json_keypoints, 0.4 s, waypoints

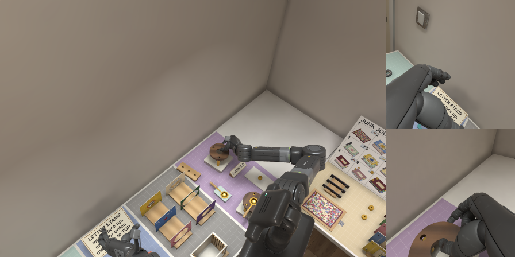R 392 -543 896, 61 9 -78, 12 -99 -2, 18, tips 15 24 124, 15 68 125, 6 45 63, -10 43 57, -22 42 52. L 469 159 1199, 46 -69 -55, -79 -60 9, 96, tips 15 12 123, 21 -106 124, 4 -106 125, -13 -107 122, -28 -104 102. Base. Camera 40 435 2336, 30 -55 -78, -87 -49 1
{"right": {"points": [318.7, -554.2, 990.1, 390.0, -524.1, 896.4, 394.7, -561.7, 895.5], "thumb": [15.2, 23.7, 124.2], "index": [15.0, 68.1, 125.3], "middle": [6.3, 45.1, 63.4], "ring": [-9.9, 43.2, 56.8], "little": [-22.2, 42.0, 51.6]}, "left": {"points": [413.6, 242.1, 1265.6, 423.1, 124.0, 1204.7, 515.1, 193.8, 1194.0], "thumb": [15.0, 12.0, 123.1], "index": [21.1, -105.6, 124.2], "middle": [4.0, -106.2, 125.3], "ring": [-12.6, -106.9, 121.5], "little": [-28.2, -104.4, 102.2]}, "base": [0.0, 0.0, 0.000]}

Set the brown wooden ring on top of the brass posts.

{"right": {"points": [318.7, -554.2, 982.5, 390.9, -531.7, 888.7, 393.7, -554.1, 888.2], "thumb": [16.2, 32.3, 122.4], "index": [16.1, 60.0, 123.4], "middle": [6.3, 44.9, 63.2], "ring": [-9.9, 43.2, 56.7], "little": [-21.9, 42.0, 51.8]}, "left": {"points": [413.6, 242.4, 1265.6, 423.1, 124.1, 1204.8, 515.1, 194.0, 1194.0]}}
